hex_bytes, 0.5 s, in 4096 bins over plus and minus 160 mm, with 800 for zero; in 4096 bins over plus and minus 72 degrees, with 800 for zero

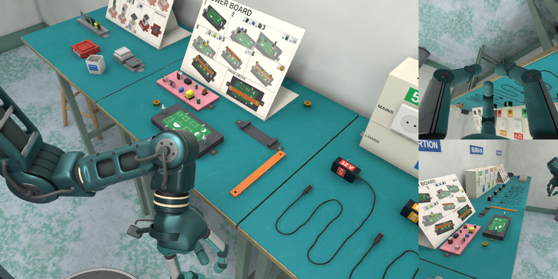R -16 624 285, 39 90 -20, 61 -9 78, 26, tips 0 -21 153, 18 11 152, -18 11 152. Base. Camera 754, -1 71 71, 100 2 0

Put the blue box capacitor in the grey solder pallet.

800800800800800800D278008008008008008008008008008008009D2
